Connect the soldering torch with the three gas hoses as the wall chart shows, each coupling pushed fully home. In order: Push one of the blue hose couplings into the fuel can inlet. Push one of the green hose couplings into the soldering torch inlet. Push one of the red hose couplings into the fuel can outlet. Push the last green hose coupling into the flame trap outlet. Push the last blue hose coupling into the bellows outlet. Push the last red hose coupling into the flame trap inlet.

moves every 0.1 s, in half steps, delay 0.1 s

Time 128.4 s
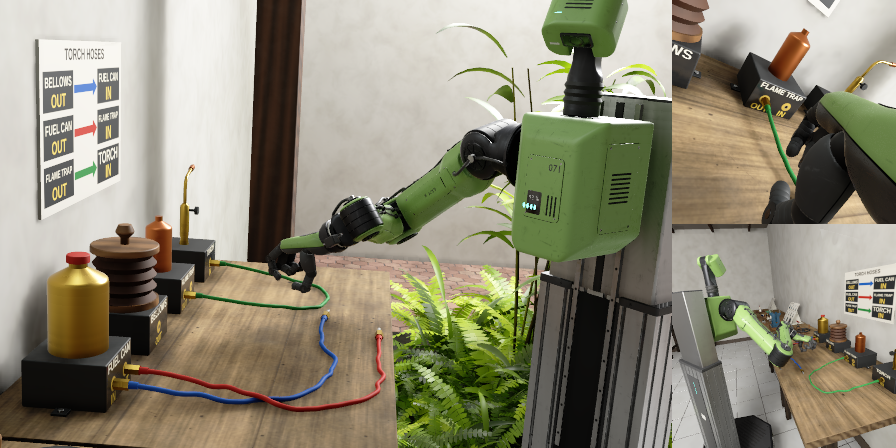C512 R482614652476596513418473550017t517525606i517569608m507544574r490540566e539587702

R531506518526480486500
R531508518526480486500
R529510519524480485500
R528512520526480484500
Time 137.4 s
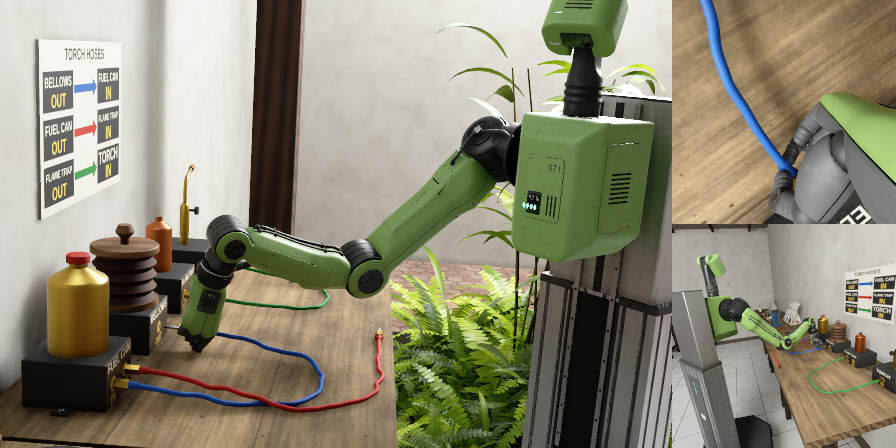C512 R441629620459560569499575434000t518535606i518557608m507545563r490543556e518599636

R497498500500502497500
hold
hold
hold
R500502497
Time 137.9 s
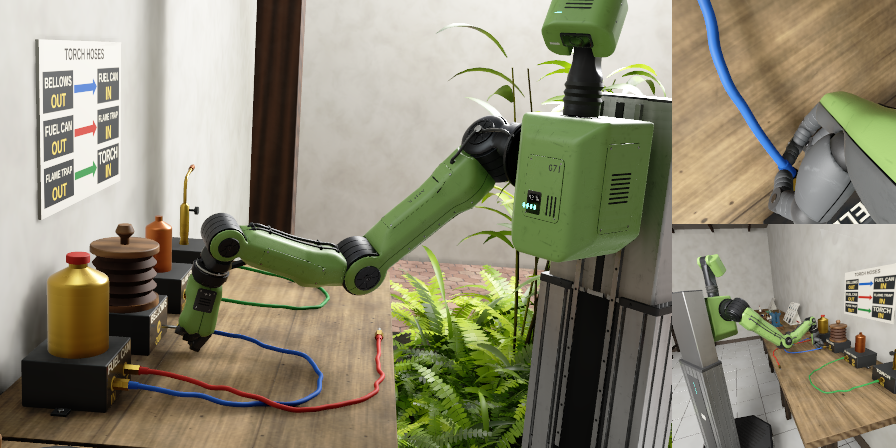C512 R440629620461560570500576435000t518536606i518557608m507545563r490543556e516597635

R499502496
R497502497
R496500498
R494500500
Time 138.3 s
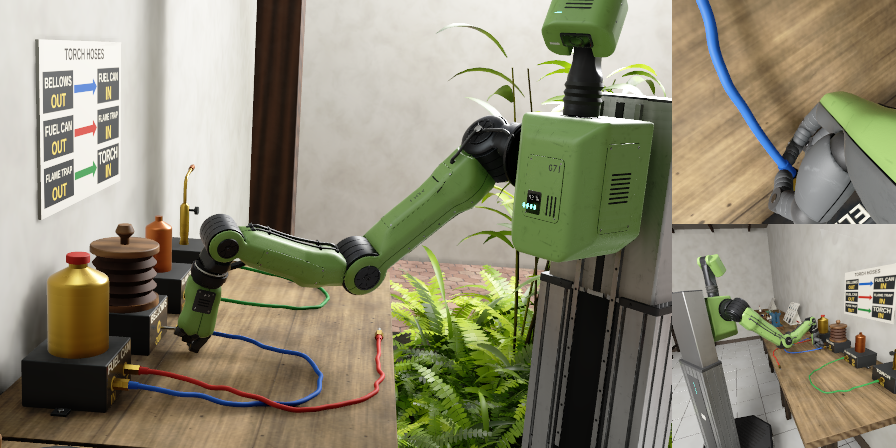C512 R440630619461560569500575434000t518536606i518557608m507545563r490543556e516597635

R490500501
R487500501
R489498500
R490498498
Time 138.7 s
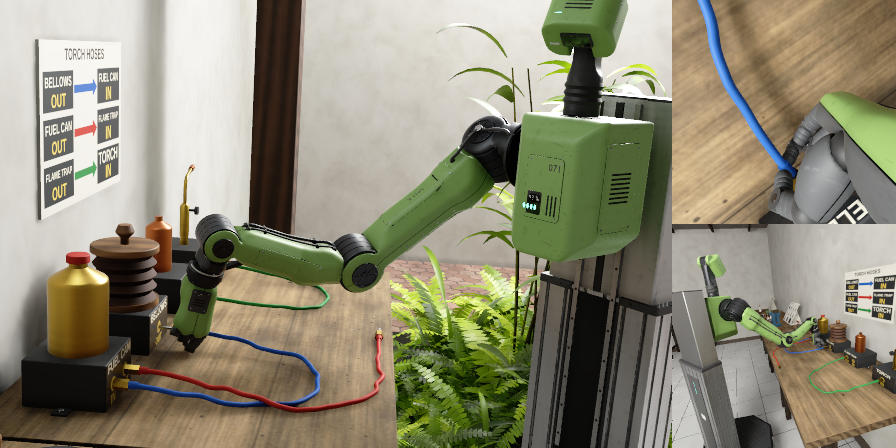C512 R437630619461561569500575434000t518535606i518557608m507545563r490543556e515595634

R490500498500500500500
hold
hold
R497500500t500508496i501492495
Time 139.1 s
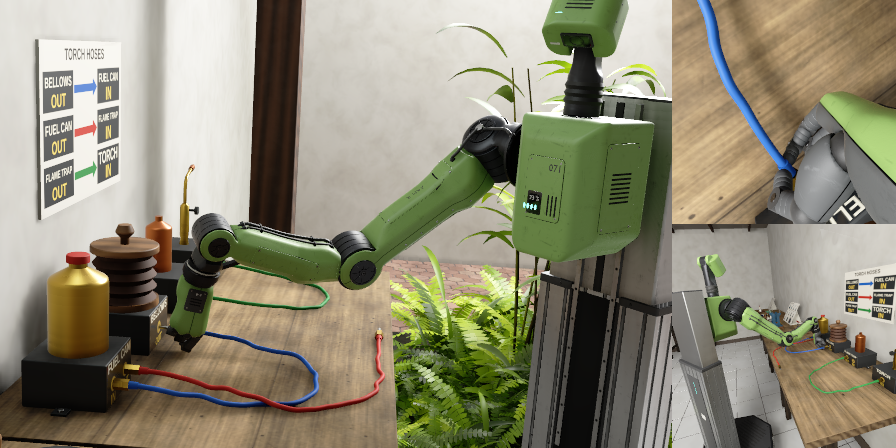C512 R436629619461561569500575434000t518535606i518557608m507545563r490543556e514594633

Rt500510496i502491495
R497500500500498500500t501512494i503489493
R491498503501494499500t501513493i503488493
R486496505504492496500t501514492i501486491
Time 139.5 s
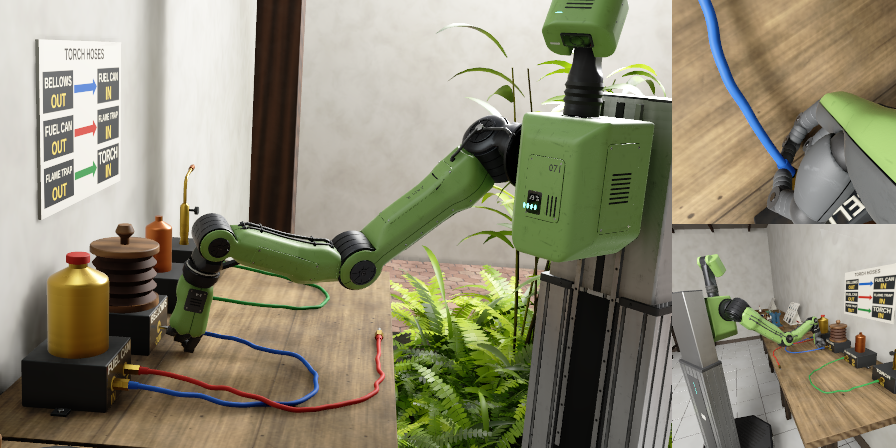C512 R436629619460561569501575434000t519536606i524556608m507545563r490543556e514594633

R482496504i498487492
R477494502
R480494500500498500500
R477492499
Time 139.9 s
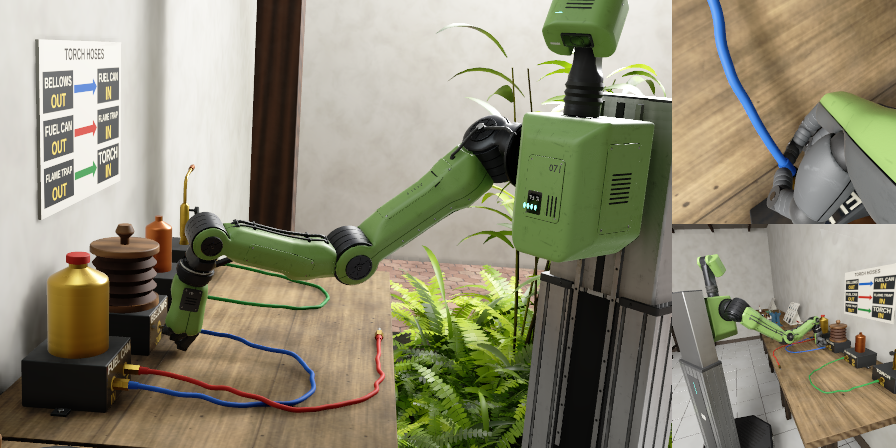C512 R433629620460560569505576436000t519537605i518557608m507545563r490543556e512592632

R473492501499500501500
R470492501
R470492501497500503500
R476492501
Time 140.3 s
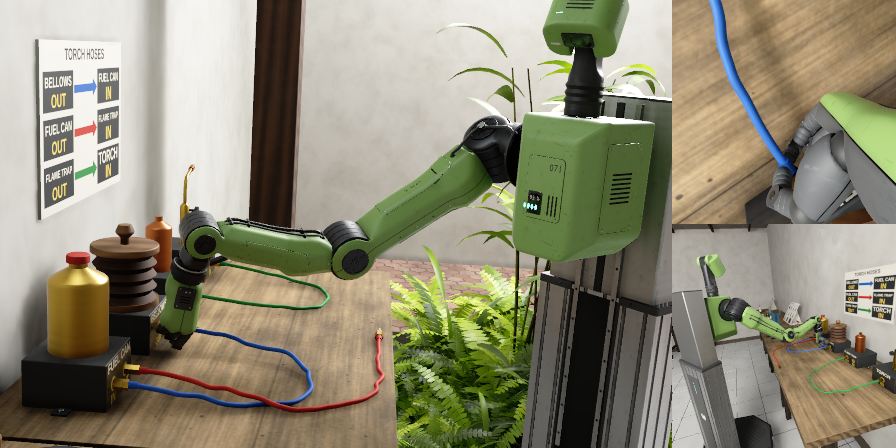C512 R431629620460561568506576435000t520537605i518557608m507545563r490543556e510589631

R480490500
hold
R489494500
R499498499
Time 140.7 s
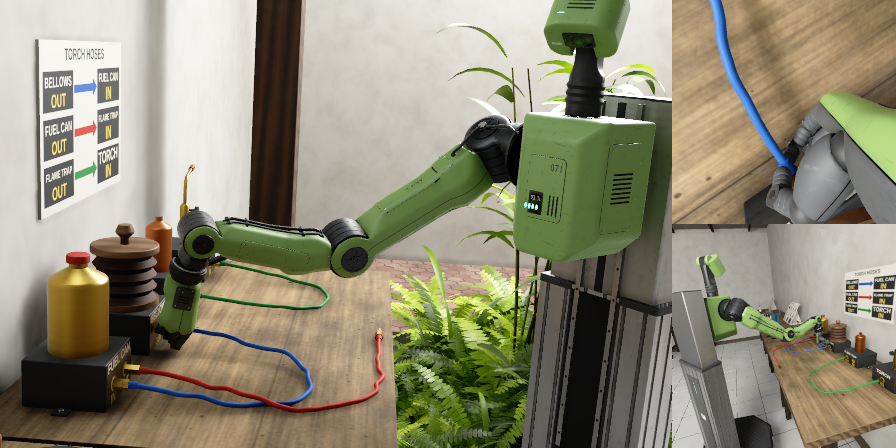C512 R430629620459561568506576435000t520537605i518557608m507545563r490543556e509588631

R504500499500502503500
R510502499
hold
Rt501512494i503487493
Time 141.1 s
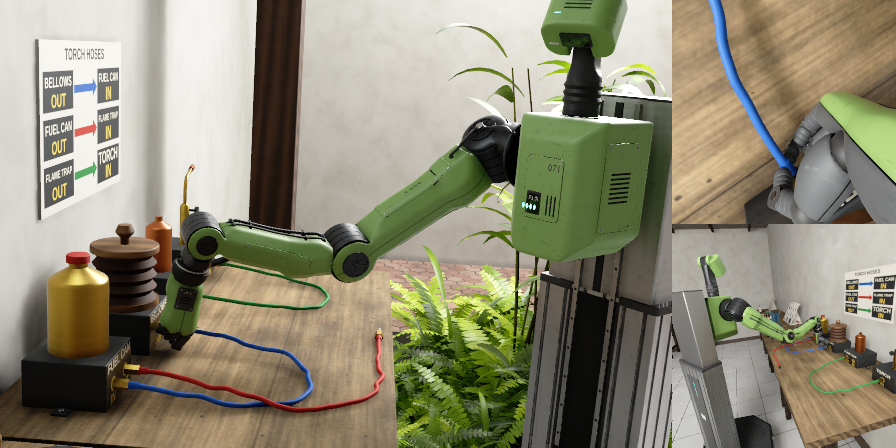C512 R431629620459560568504576435000t519537606i518557608m507545563r490543556e511590632

Rt501513493i503486492
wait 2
R503500500t500507496i502492494m500500502r500499502
R500500500t499497499i500503498m500499506r500499505
Rt499490501i499511499m500497509r500496508
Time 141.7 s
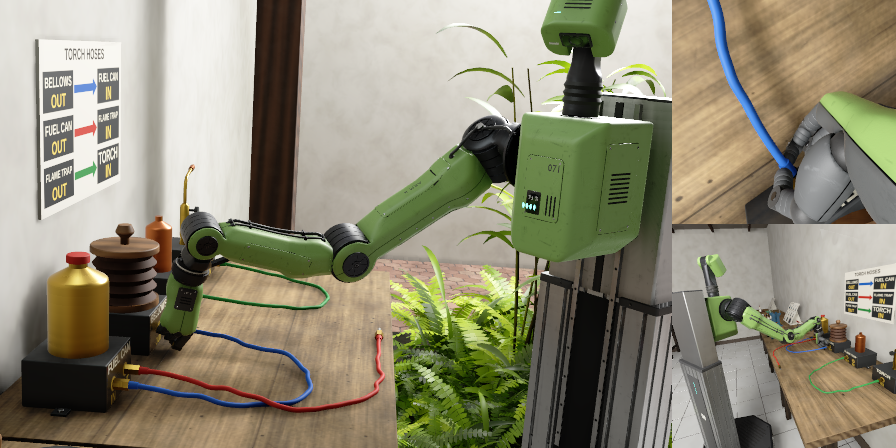C512 R431629620459561568504576435000t518537606i518557608m507545563r490543556e511590632

R501498499t499489502i498512500m499499508r500498507
R502496496498504504500t499489503i498510501m499500506r500499505
R503494494496508507500t499495500i499504500
R506490494493512510500t500499499r500500502
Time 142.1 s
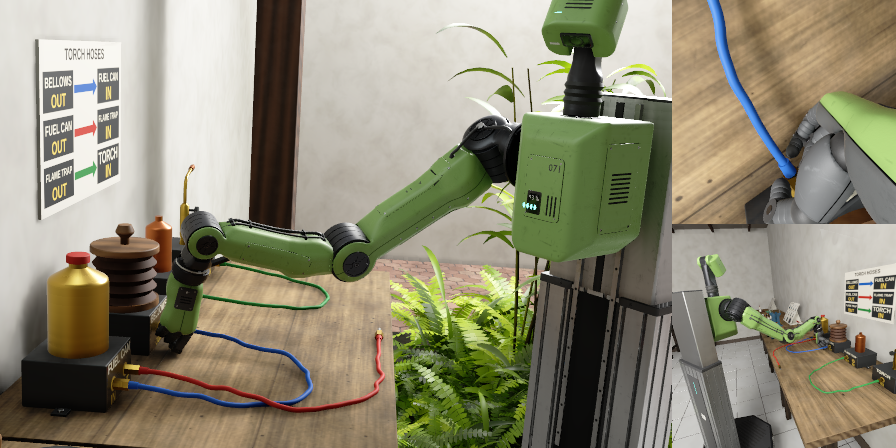C512 R431629620459561568502575434017t517525608i517570608m506543573r490540565e511591632

R509486495491518514500i500499500r500500501
R511482495487522518500
R514482495485524519500
R518482499484526518500
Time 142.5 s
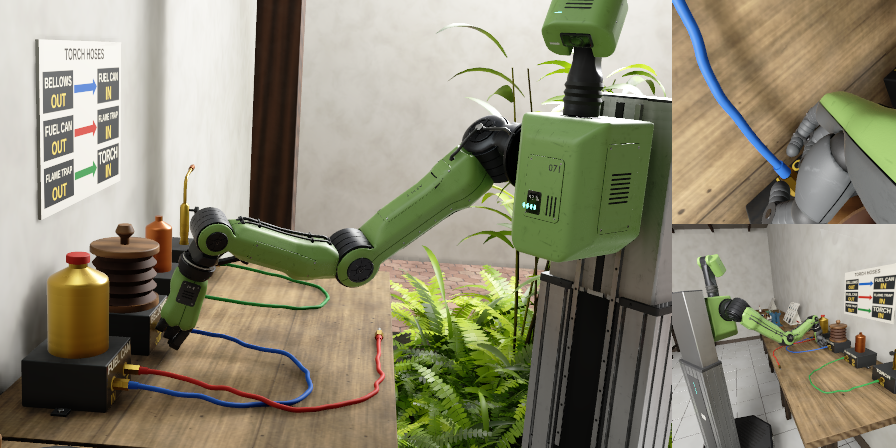C512 R433626619461561569487570430017t517525606i517569608m506543574r490540566e513594634

R521482502484528518500
R523482503483528519500
R524484508483526519500
R527484511483526517500
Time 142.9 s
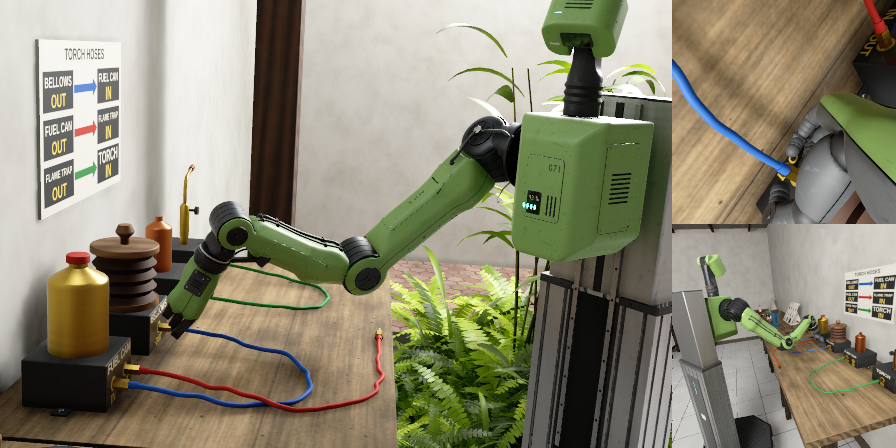C512 R437622619466565568464558427016t517525606i517569608m506543574r490540566e517599639

R529484513483528517500
R529486516481528515500
R532488519483528514500
R535488522483528514500
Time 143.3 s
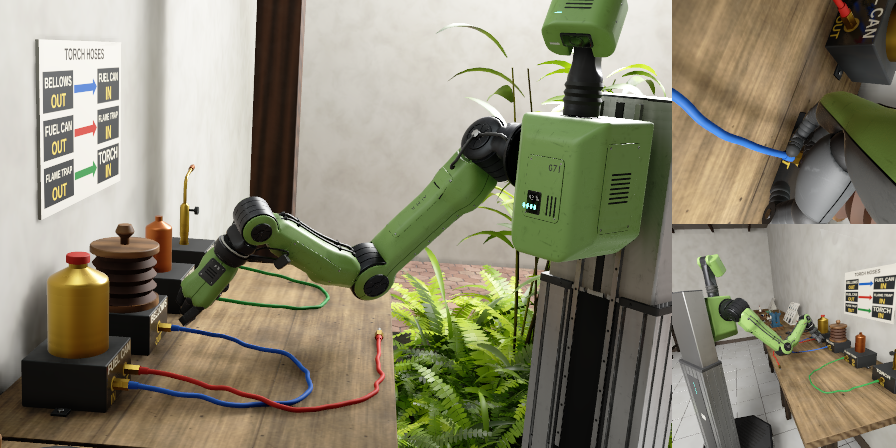C512 R444619621471570565443542430016t517525606i517569608m506543574r490540566e522603647

R538488525483528514500
R539488526483528514500
R540490531483528514500
R542490532483528514500
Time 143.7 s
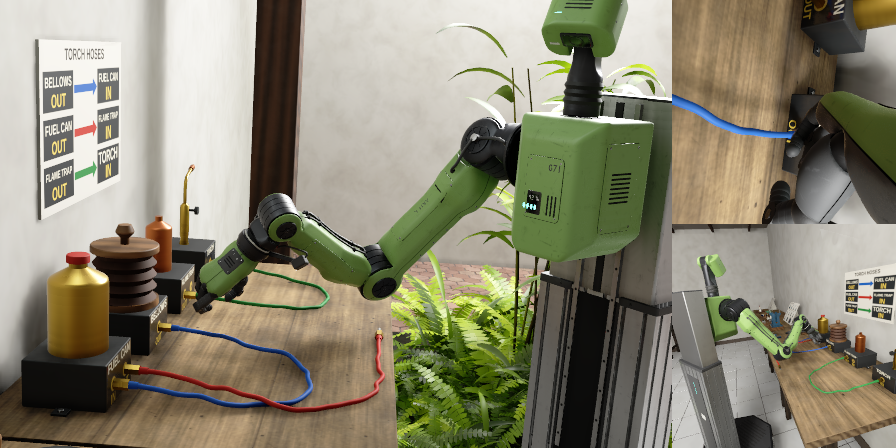C512 R452617626476576561425526439016t517525606i517569608m506543574r490540566e526606657

R544490535483530514500
R549490539483530514500
R551492542483530514500
R554492545486530514500
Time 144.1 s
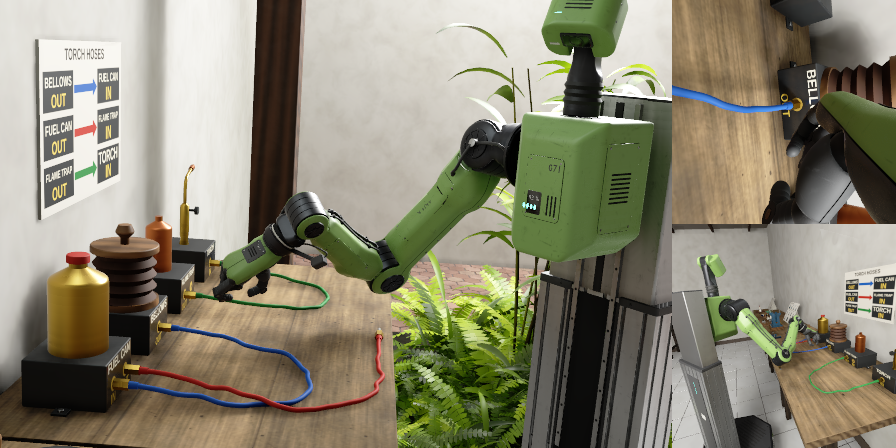C512 R462615633480581555412510454016t517525606i517569608m506543574r490540566e532605670

R557492548486530514500
R560494551487530512500
R562496554488530511500
R561496552491528511500
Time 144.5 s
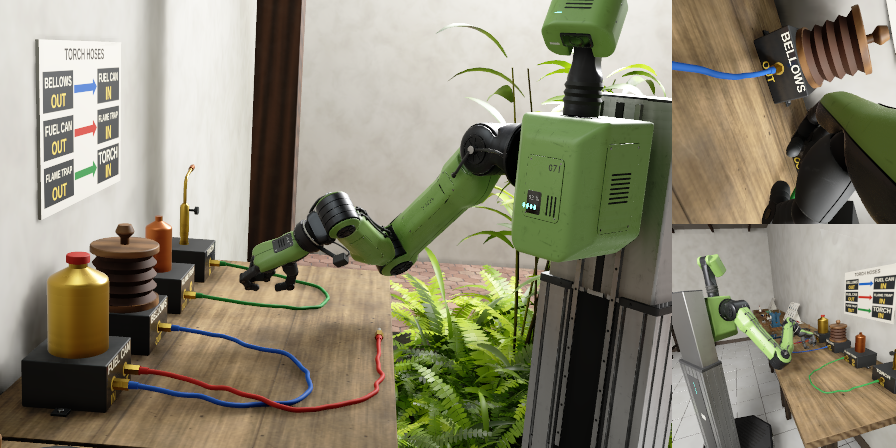C512 R474614643483585550404496474016t517525606i517569608m506543574r490540566e537599687

R555496549496526510500
R547496541498522507500
R536498532498516504500
R519500517500508503500
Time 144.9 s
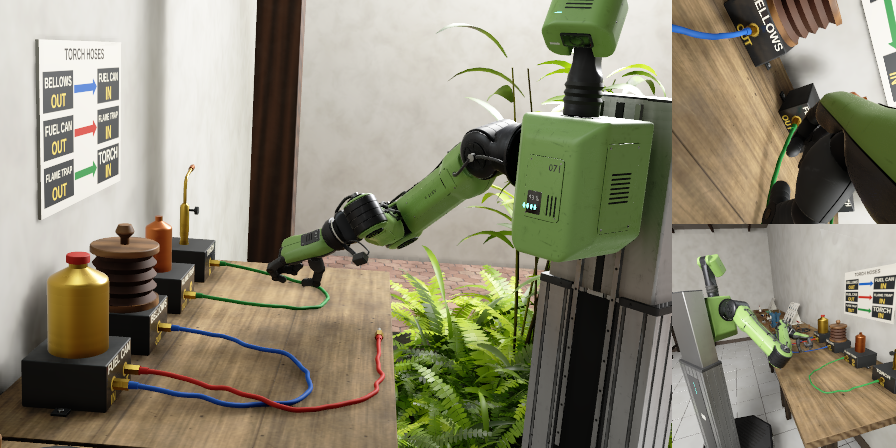C512 R487613654485586549401487494016t517525606i517569608m506543574r490540566e540587703

hold
hold
hold
B500500497
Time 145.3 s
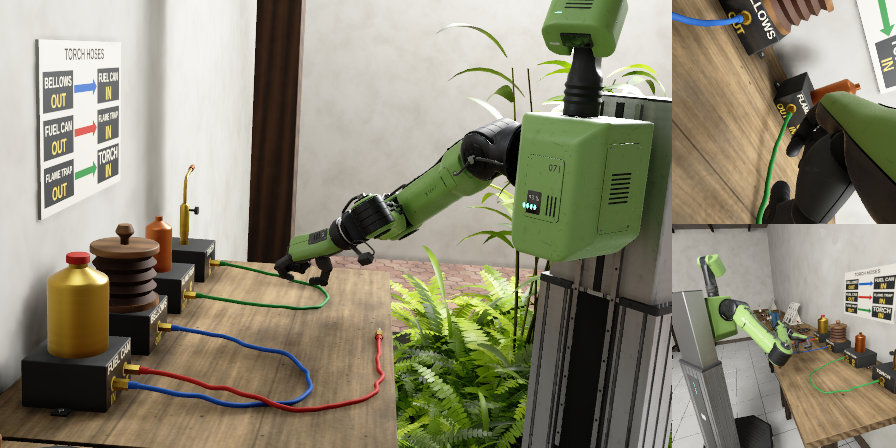C512 R489613656486586549401486496016t517525606i517569608m506543574r490540566e540586704

B500500489
B500500476
R501500501 B500500463
B500500452
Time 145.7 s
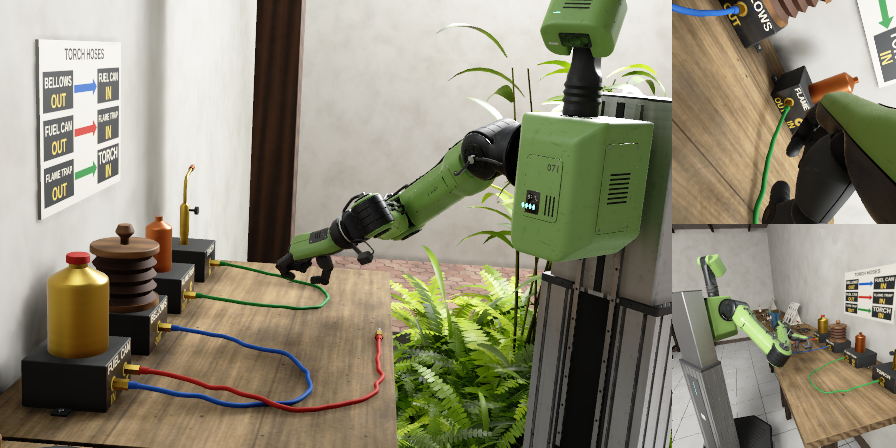C512 R490613660488586550401486499016t517525606i517569608m506543574r490540566e543586706

B500500442
R503500500500502500500 B501500435
B501500428
R500500500 B501500424
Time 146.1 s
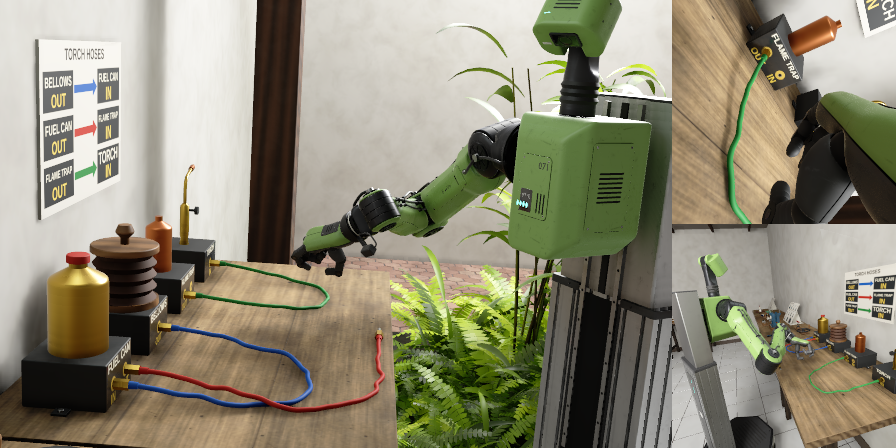C512 R498613681496586551402486516016t517525606i517569608m506543574r490540566e558586718

B501500422
B501500423
B501500424
B501500429
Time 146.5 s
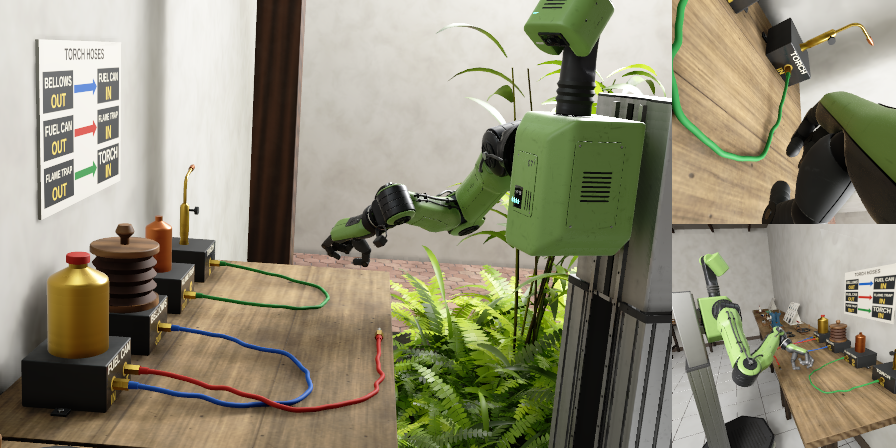C512 R515613706508586550408486538016t517525606i517569608m506543574r490540566e581586728

B501500436
B501500444
B501500454
R499498499 B501500465
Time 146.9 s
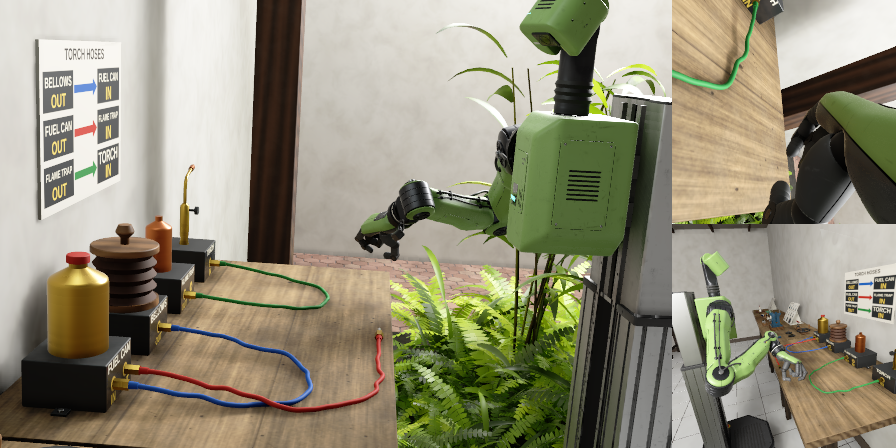C512 R534613724518586548418486555016t517525606i517569608m506543574r490540566e603586733

B501500478
B500500490
R497500497500498500500 B494500498
R499500499 B482500501
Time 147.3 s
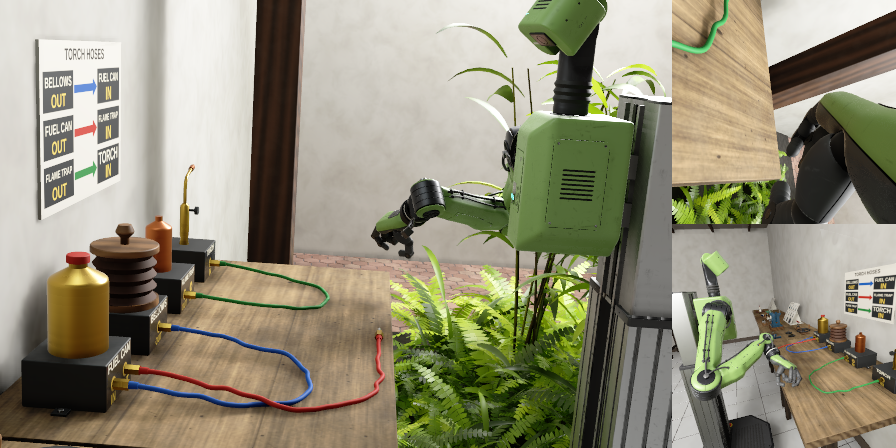C512 R542613730521586546422486561016t517525606i517569608m506543574r490540566e611586734

B468500504
B455500508
B446499508
B440499508
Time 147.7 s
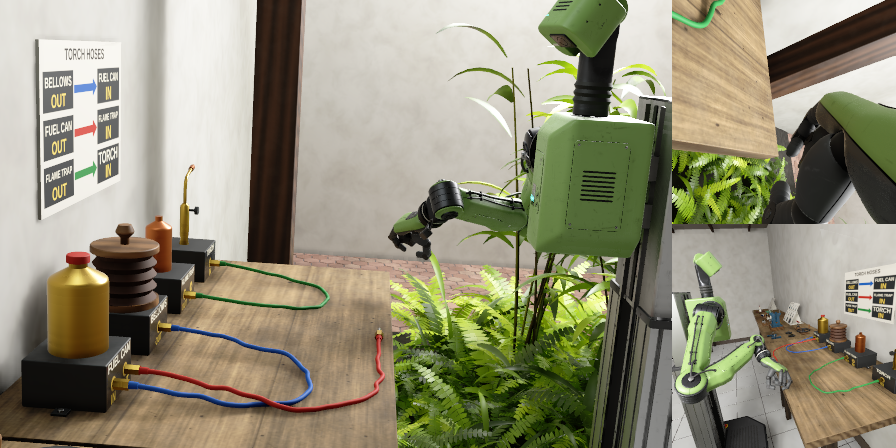C512 R555613730521586546422486561016t517525606i517569608m506543574r490540566e625586733

B439499506
B441499505
B446499504
B455499503
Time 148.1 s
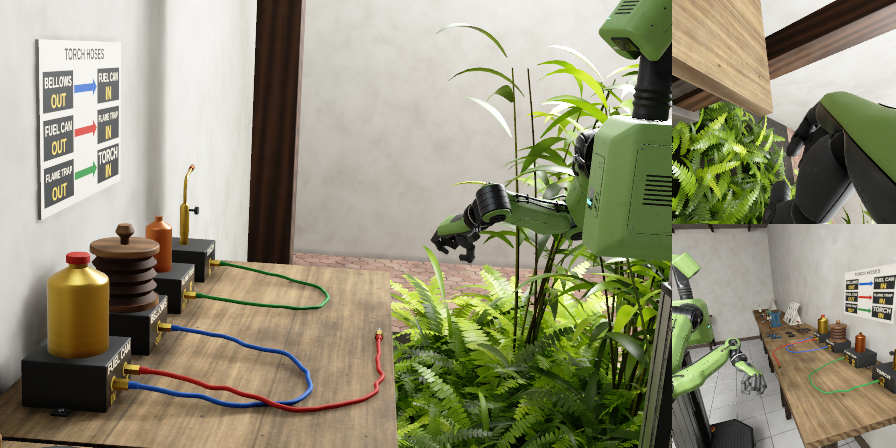C512 R580613728521586546422486561016t517525606i517569608m506543574r490540566e650586732

B467499502
B482499502
B494499503
B500499508
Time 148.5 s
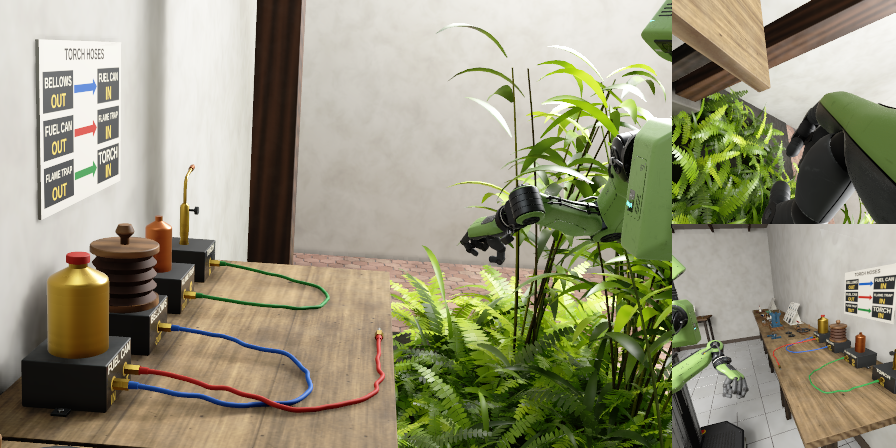C512 R595613727520586547421486560016t517525606i517569608m506543574r490540566e664586731

B501499518
B501499531
R500498497 B500499543
B500499553
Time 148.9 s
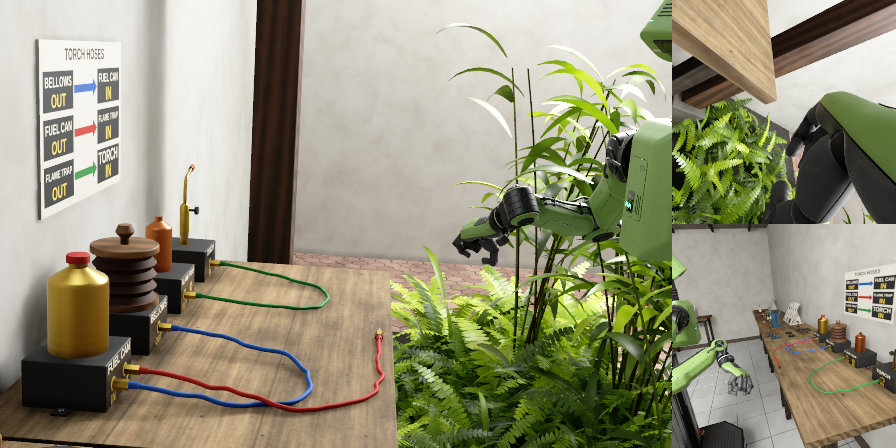C512 R588613723518586548418486556016t517525606i517569608m506543574r490540566e658586731

B500499561
B500499568
R499500499 B500499574
B500499577
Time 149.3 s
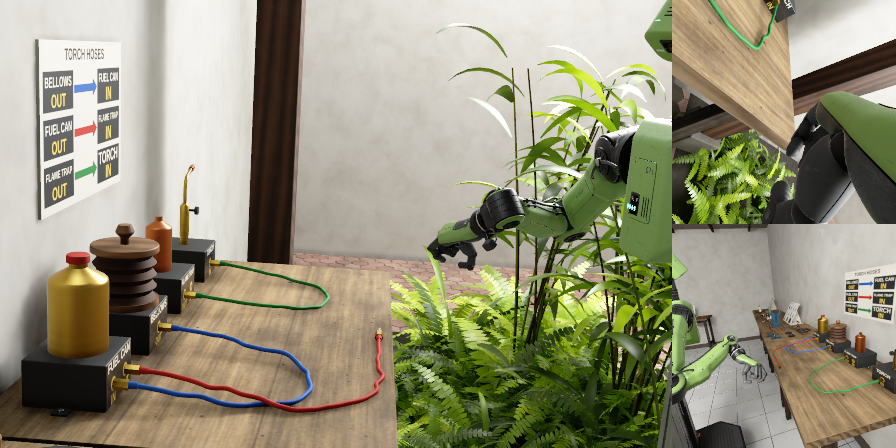C512 R570613706509586550409486540016t517525606i517569608m506543574r490540566e638586727

B500499579
B500499580
B500499578
B500499574
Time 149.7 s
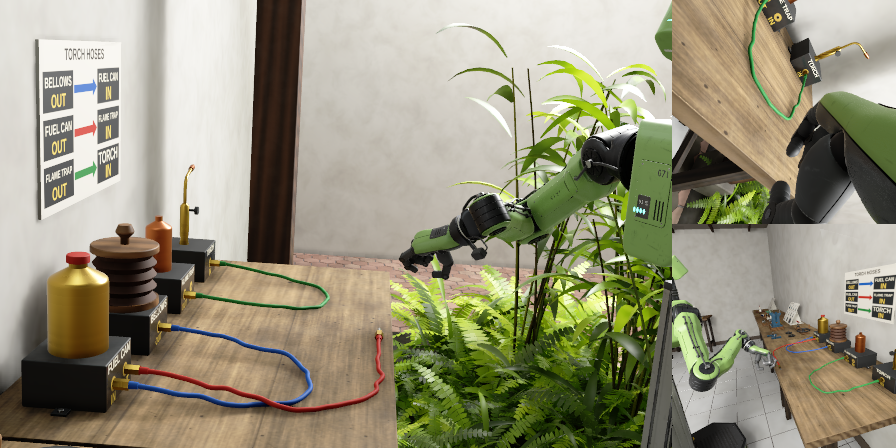C512 R552613681498586551403487518016t517525606i517569608m506543574r490540566e613587716

B500499568
B500499561
B500499552
R501500501 B500499543
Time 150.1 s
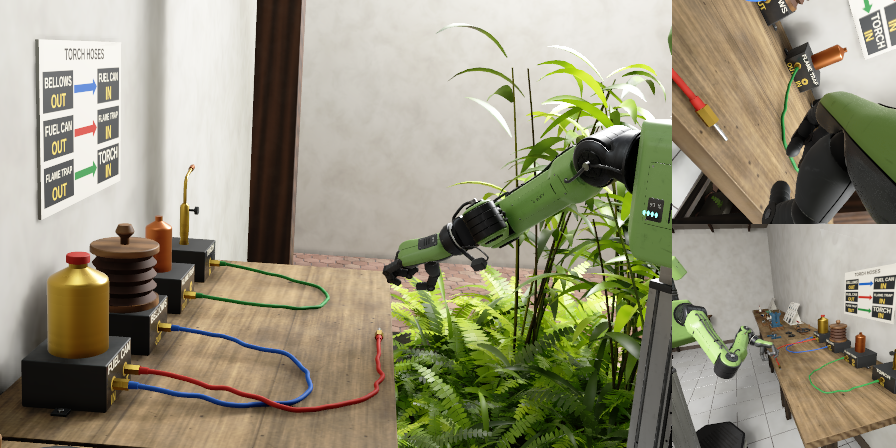C512 R542613655487586549401487498016t517525606i517569608m506543574r490540566e595587702

B500499532
B500499521
hold
R501500501
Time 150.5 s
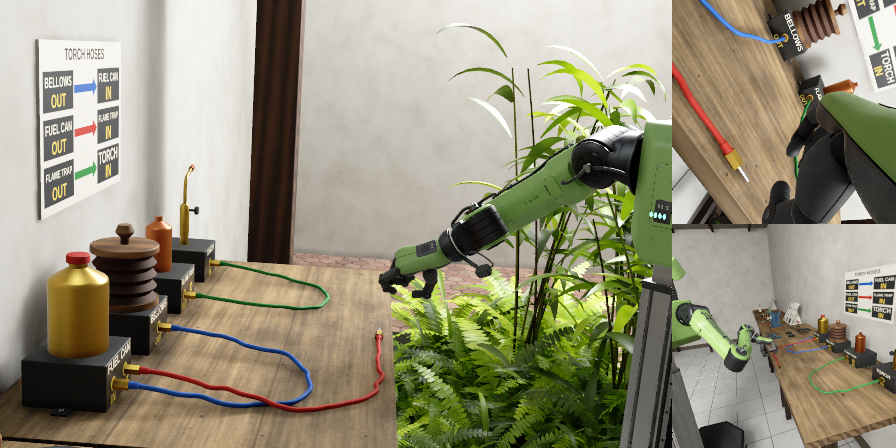C512 R539613642482586548402486488016t517525606i517569608m506543574r490540566e586586694

hold
hold
hold
R486518497497504497500 B500500500
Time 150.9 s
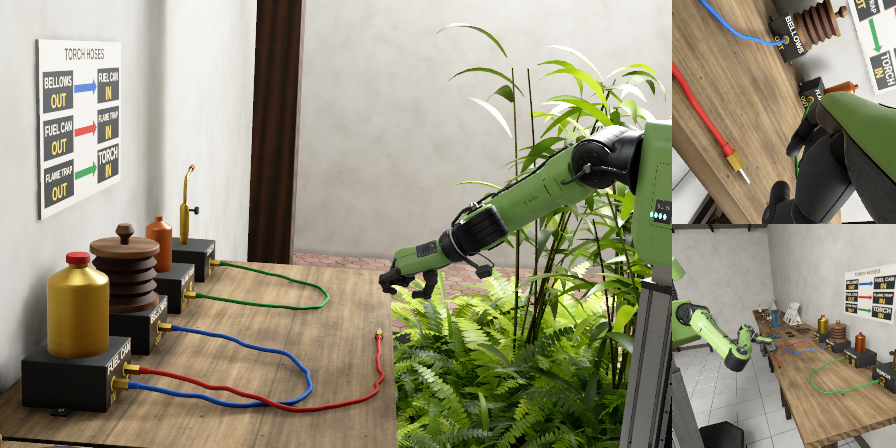C512 R539613642482586548402486487016t517525606i517569608m506543574r490540566e586586695

R472538494493510493500
R461558491492514488500
R455570488490514487500
R462572489493512484500
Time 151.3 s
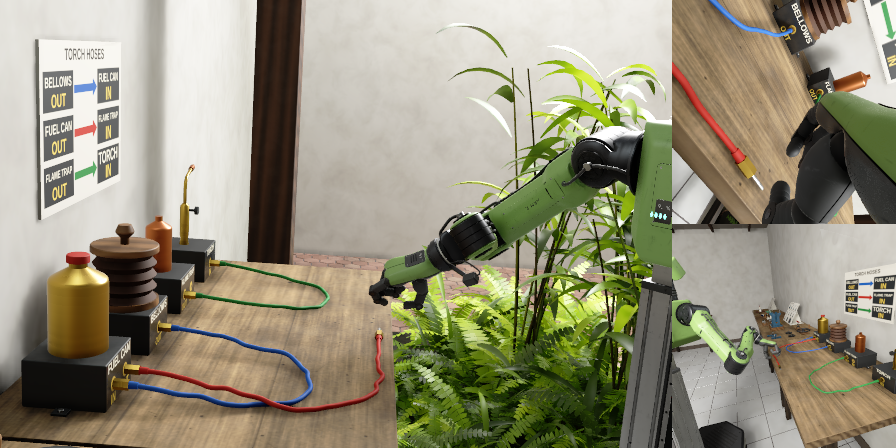C512 R534620641489588545401491494016t517525606i517569608m506543574r490540566e588592690

R472566491496510484500
R485550495497506489500
R493536498499504493500
R499518499
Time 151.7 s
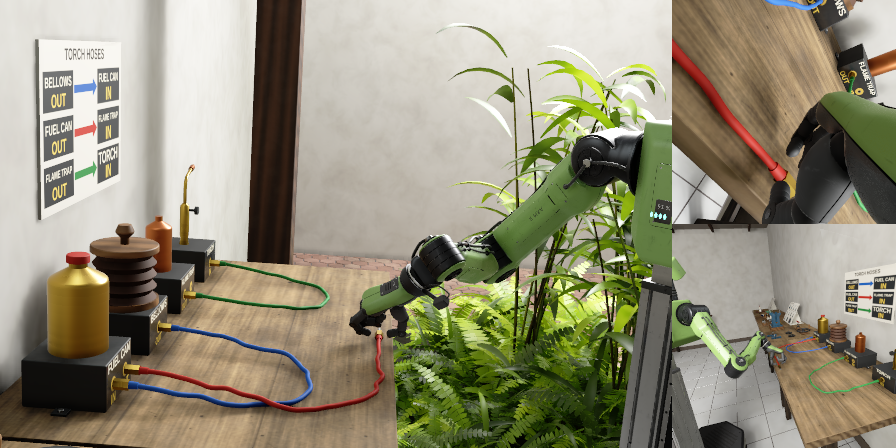C512 R528634639502590543400502502016t517525606i517569608m506543574r490540566e590601681

hold
R500502500500500500500
hold
Rt500504500i500497501
Ri500496501
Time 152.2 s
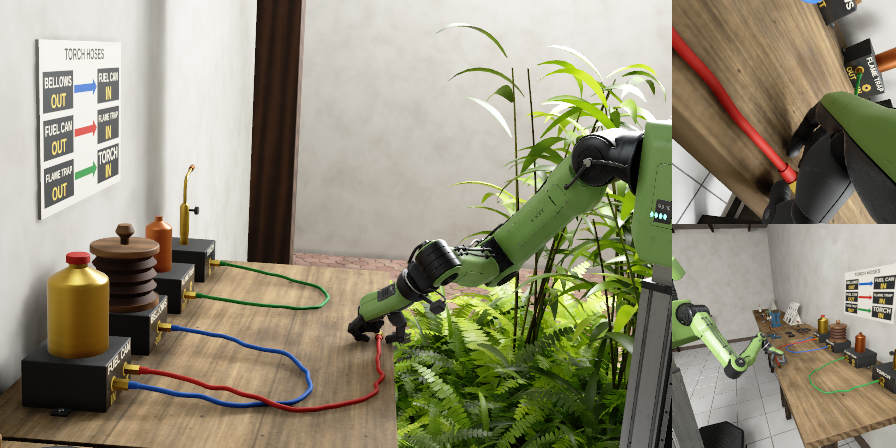C512 R528636639504591542400503503016t517525606i517569607m506543574r490540566e591602680

Rt500504500
Rt500503500i500495500
Ri500495500
Rt500502500
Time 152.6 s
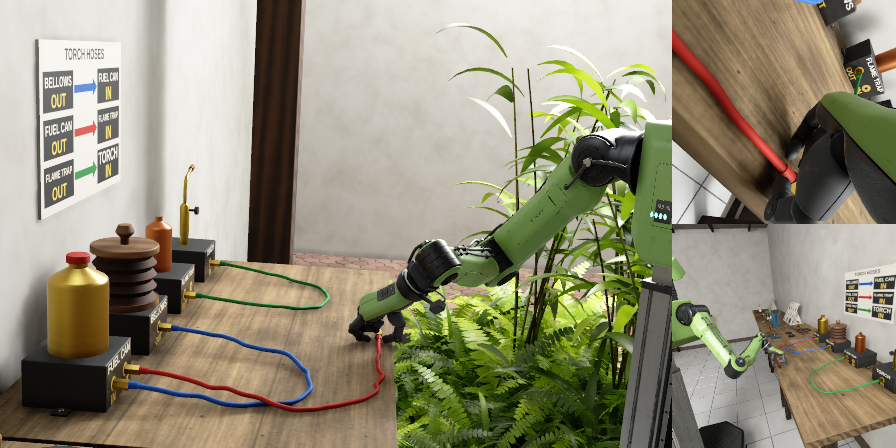C512 R528636639504591542400503503009t517529606i518565607m506543574r490540566e591602680

Rt500502500i500496500
Rt500502500i500496501
Rt500503500i500496501
Rt500503500i500496501
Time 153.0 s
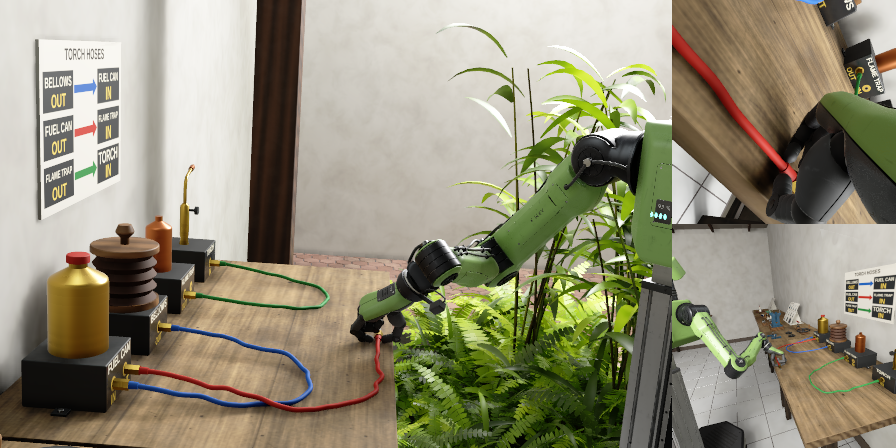C512 R528636639504591542400503503005t517532606i518561607m506543574r490540566e591602680

Rt500503500i500495500
Rt500503500
Rt500498500i500499500
Rt501503497i501496497m500500499r500500499
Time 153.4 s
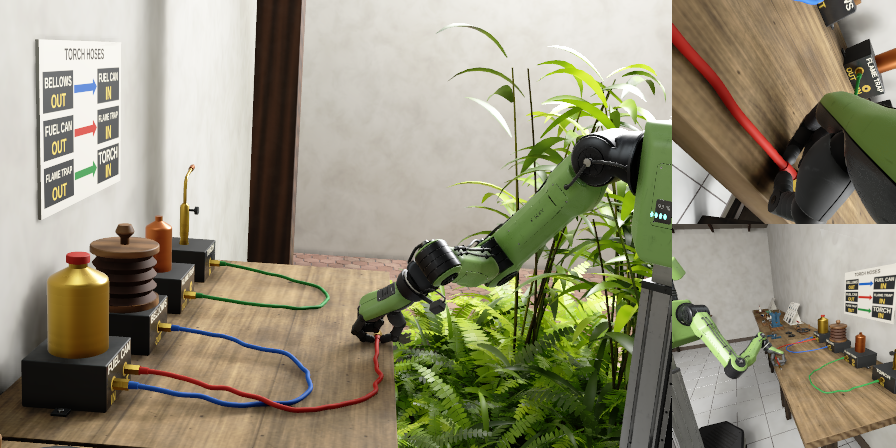C512 R528636639504591542400503503001t517535607i518558608m506543574r490540566e591602680

Rt502509495i502491495m500500497r500500497
Rt502513493i503488493
Rt501512494i502488494m500500497r500500497
Rt501512494m500500497r500500497
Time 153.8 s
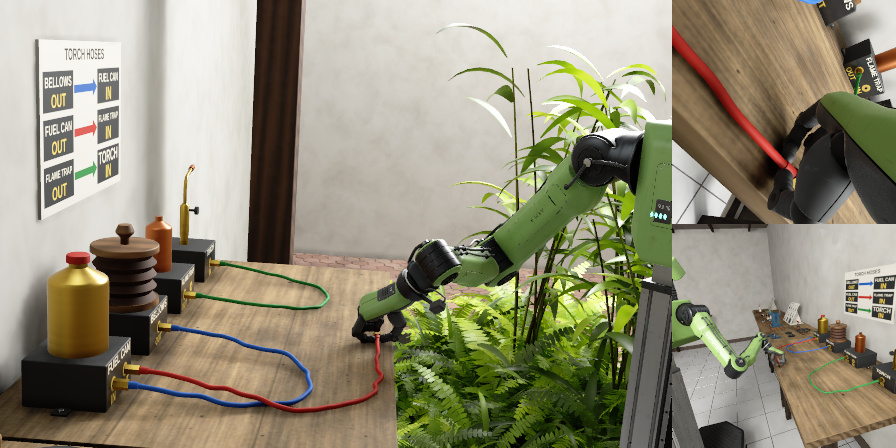C512 R528636639504591542400503503000t518536605i524556606m506543571r490540563e591602680

R501508501i495491496m500500497
Rm500500497r500500497
Rt502513494i497490495m501500497r500500497
Ri503487493m501500497
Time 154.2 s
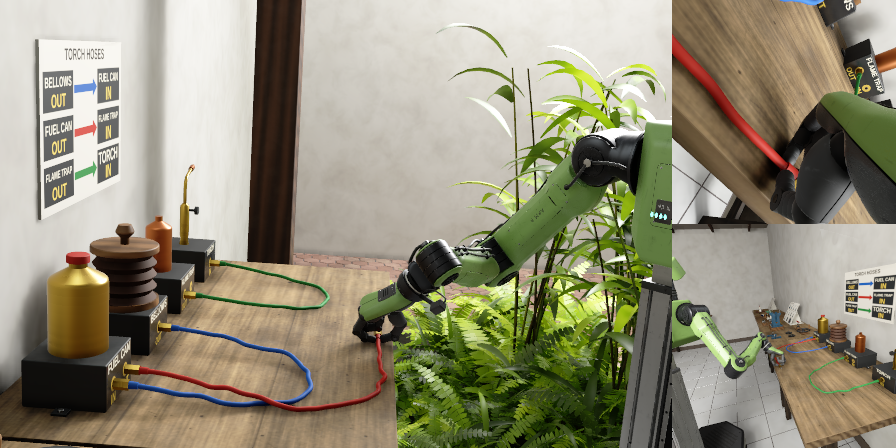C512 R528636639504591542400503503000t517536605i519556607m506543568r490540560e591602680

R501502501501498499500m500500497r500501497
R501498501504494499500
R501494501507490496500m500501498
R500486500511484495500t502512494i502489494r500501499
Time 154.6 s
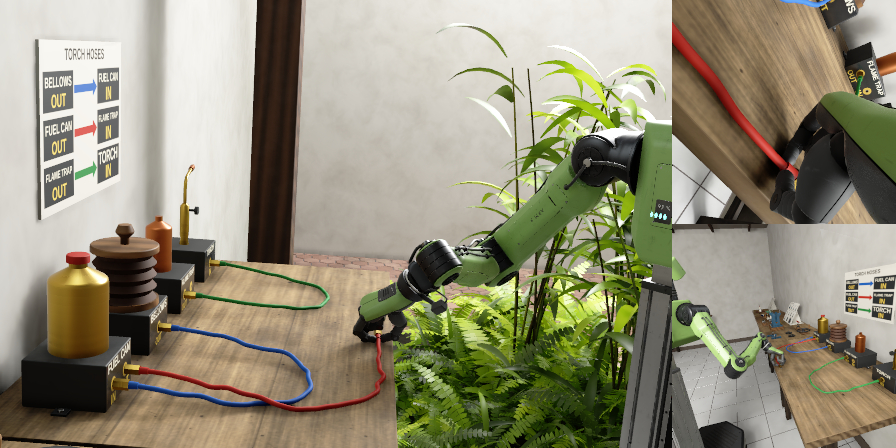C512 R528636639503590544400504500000t517536606i519556607m506543564r490541557e591602680

R499480496513480493500t502508496i502492496
R496478493516474493500t501506497i501494497m500501499r500502499
R496476490517470492500t502506497
R496474487517468492500
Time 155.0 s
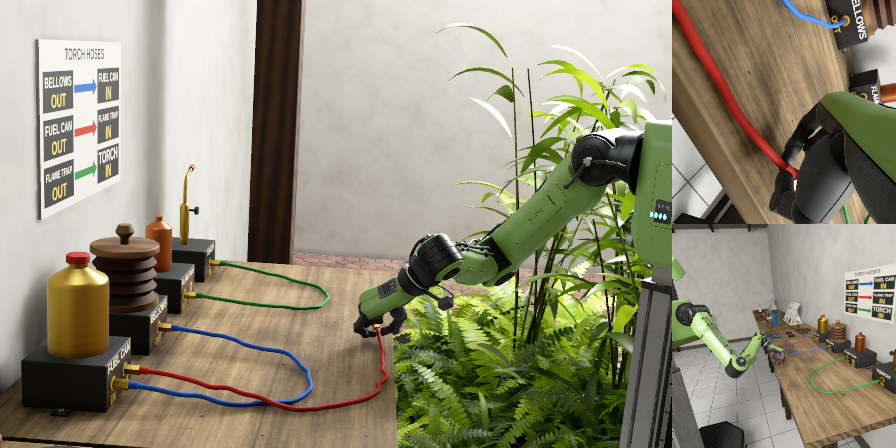C512 R528632638500585553402509484000t517535606i519556608m507545563r490543556e590602679

R496476484517468492500
R493478481516468493500
R492478477516468493500
R489480474516466493500
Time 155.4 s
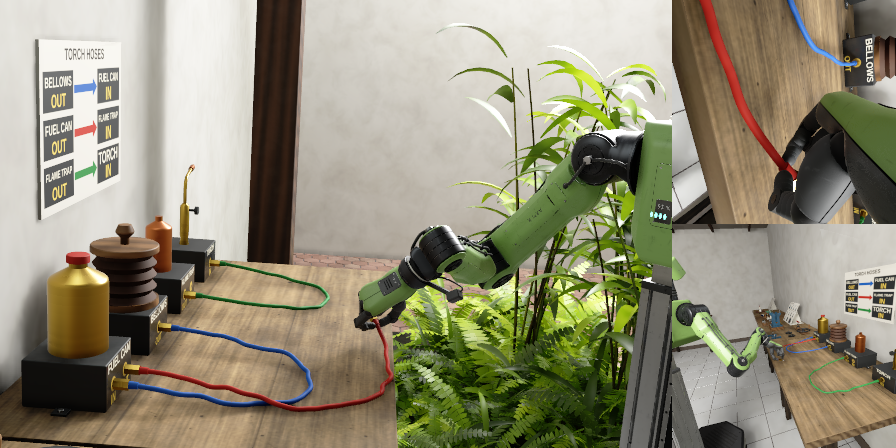C512 R526626635489577563410519461001t518535606i519556608m507545563r490543555e587603675

R489482471516466493500
R489482471514466495500
R489484469514466495500
R488484467514466495500
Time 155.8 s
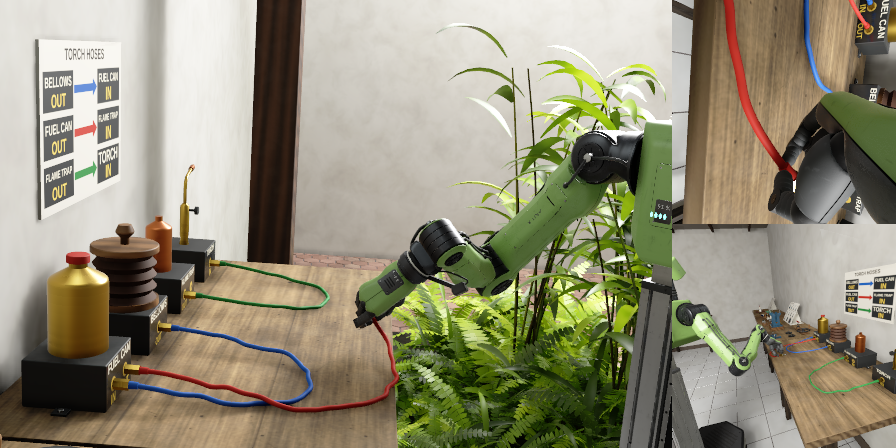C512 R523622630477571567422527444001t518535606i519556608m507545563r490543555e587605671

R487486466514466495500
R485486464513466496500
R485488461514466498500
R485488461514466498500
